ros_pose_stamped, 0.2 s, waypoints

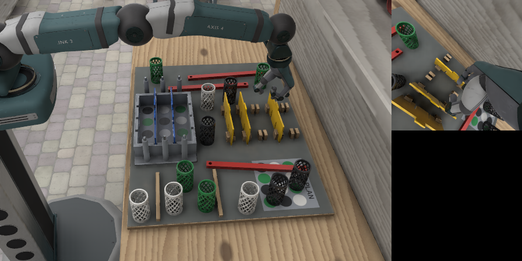R 746 -118 136, -47 8 -88, 87 -16 -47, 19, tips 17 23 107, 17 69 108, 6 44 74. Base. Camera 318 -867 843, 19 67 -71, 97 -26 2
pose: {position: {x: 0.7462, y: -0.1178, z: 0.1364}, orientation: {x: -0.744, y: -0.622, z: 0.157, w: 0.186}}
gripper: {position: 0.0186}
thumb: {thumb_x: 0.0169, thumb_y: 0.0228, thumb_z: 0.1066}
index: {index_x: 0.0171, index_y: 0.0689, index_z: 0.1077}
middle: {middle_x: 0.0060, middle_y: 0.0438, middle_z: 0.0742}
base: {forward: 0.0000, left: 0.0000, turn_left: 0.000}

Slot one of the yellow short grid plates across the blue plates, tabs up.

pose: {position: {x: 0.7463, y: -0.1178, z: 0.1368}, orientation: {x: -0.745, y: -0.622, z: 0.157, w: 0.186}}
gripper: {position: 0.0210}
thumb: {thumb_x: 0.0165, thumb_y: 0.0184, thumb_z: 0.1067}
index: {index_x: 0.0176, index_y: 0.0639, index_z: 0.1077}
middle: {middle_x: 0.0060, middle_y: 0.0438, middle_z: 0.0741}
base: {forward: 0.0006, left: 0.0000, turn_left: 0.000}
